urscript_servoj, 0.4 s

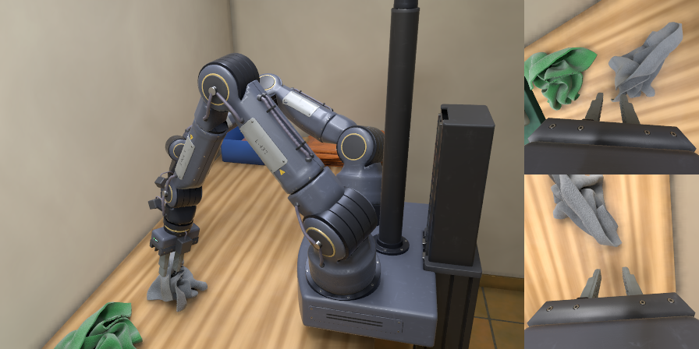R joints 17 65 40 75 -55 62 -48, 575 -105 112, 0 17 -98, 100 -8 -2, 38. L joints -29 46 -23 109 -30 18 12, 492 133 123, 27 5 -96, -44 -88 -17, 30. Torso joints 575. Base. Camera -46 979 809, 29 -86 -41, -96 -29 -5
servoj([0.2914, 1.1366, 0.7043, 1.3108, -0.9571, 1.0766, -0.8394]) # right
rq_move(166) # right
servoj([-0.5062, 0.8113, -0.4031, 1.9069, -0.5306, 0.3175, 0.2104]) # left
rq_move(185) # left
set_torso([0.575])
set_base([0.000, 0.000, 0.0000])

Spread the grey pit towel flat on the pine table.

servoj([-0.6867, 0.9100, -0.5430, 1.9055, -0.4629, 0.2956, 0.4456]) # left
